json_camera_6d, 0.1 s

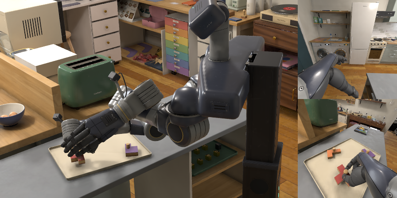R -269 209 1954, -29 71 64, 64 -35 68, 4, tips 15 32 124, 16 58 125, 6 44 68, -10 41 60, -21 40 54. L -196 119 1411, -60 61 51, 54 -16 83, 96, tips 15 12 123, 21 -106 124, 4 -106 125, -13 -107 122, -28 -104 102. Base. Camera 1038, -5 -91 -41
{"right": {"position": [-0.269, 0.209, 1.954], "rotation": [-0.707, -0.611, 0.355, 0.643, -0.347, 0.683], "gripper": 0.004, "thumb": [0.015, 0.032, 0.124], "index": [0.016, 0.058, 0.125], "middle": [0.006, 0.044, 0.068], "ring": [-0.010, 0.041, 0.060], "little": [-0.021, 0.040, 0.054]}, "left": {"position": [-0.196, 0.119, 1.411], "rotation": [-0.588, -0.774, 0.234, 0.539, -0.160, 0.827], "gripper": 0.096, "thumb": [0.015, 0.012, 0.123], "index": [0.021, -0.106, 0.124], "middle": [0.004, -0.106, 0.125], "ring": [-0.013, -0.107, 0.122], "little": [-0.028, -0.104, 0.102]}, "base": [0.000, 0.000, 0.000]}

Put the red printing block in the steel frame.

{"right": {"position": [-0.271, 0.171, 1.939], "rotation": [-0.710, -0.610, 0.353, 0.640, -0.349, 0.685], "gripper": 0.000, "thumb": [0.016, 0.042, 0.122], "index": [0.018, 0.049, 0.122], "middle": [0.006, 0.044, 0.065], "ring": [-0.010, 0.041, 0.057], "little": [-0.021, 0.040, 0.053]}, "left": {"position": [-0.197, 0.120, 1.410], "rotation": [-0.587, -0.775, 0.234, 0.539, -0.159, 0.827], "gripper": 0.096, "thumb": [0.015, 0.012, 0.123], "index": [0.021, -0.106, 0.124], "middle": [0.004, -0.106, 0.125], "ring": [-0.013, -0.107, 0.122], "little": [-0.028, -0.104, 0.102]}, "base": [0.000, 0.000, 0.000]}
